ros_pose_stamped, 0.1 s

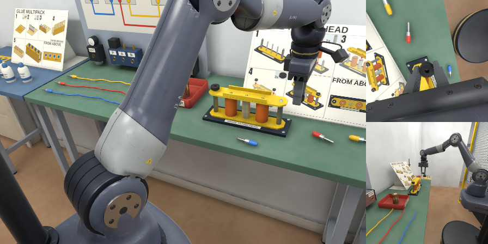R 616 -81 150, 0 -1 -100, -98 -22 0, 28. Camera -81 -358 565, 57 61 -56, 68 -72 -9
pose: {position: {x: 0.6162, y: -0.0813, z: 0.1504}, orientation: {x: 0.780, y: -0.626, z: 0.002, w: 0.002}}
gripper: {position: 0.0284}

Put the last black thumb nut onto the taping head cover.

pose: {position: {x: 0.6259, y: -0.0643, z: 0.1511}, orientation: {x: 0.862, y: -0.507, z: 0.001, w: 0.002}}
gripper: {position: 0.0000}
